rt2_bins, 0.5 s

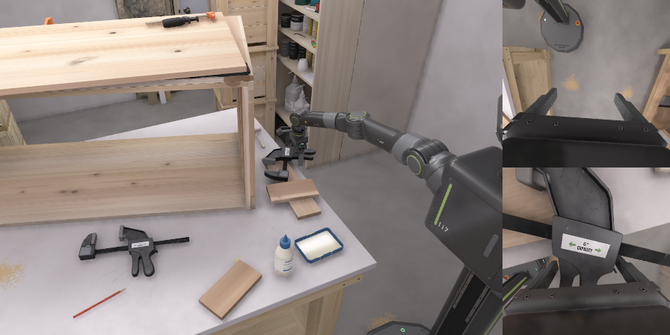R 188 -837 932, 0 -1 -100, -19 -98 1, 110. L 310 319 1285, 0 0 -100, 0 100 0, 110. Camera 928 413 1998, -30 -73 -62, -92 39 -2

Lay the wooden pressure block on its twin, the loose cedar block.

0 138 145 182 131 142 129 0 128 128 128 128 128 128 0
